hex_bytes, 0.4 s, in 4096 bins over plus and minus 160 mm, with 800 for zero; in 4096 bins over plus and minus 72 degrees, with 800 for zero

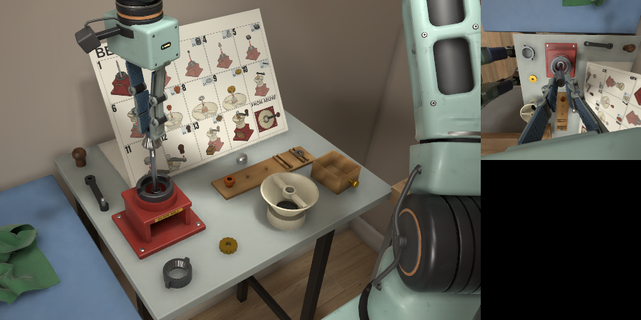R -127 444 651, 1 100 0, -78 0 62, 17. Base. Camera 679, 3 62 79, 100 -5 0

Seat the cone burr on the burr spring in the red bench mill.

80E7FD932800800800E7B800800800
